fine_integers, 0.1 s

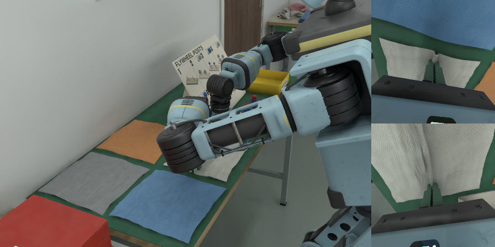R 445 -113 14, 0 -1 -100, 100 1 0, 2. L 446 75 14, 1 0 -100, 100 0 1, 2. Base. Camera -39 1031 721, 43 -78 -46, -89 -46 -4
44454,-11345,1363,22001,22296,-73,213,44608,7506,1366,22125,22168,76,212,0,0,0

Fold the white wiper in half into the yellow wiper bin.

44455,-11349,2292,21986,22291,-53,300,44606,7503,2141,22132,22180,80,345,11,7,-3
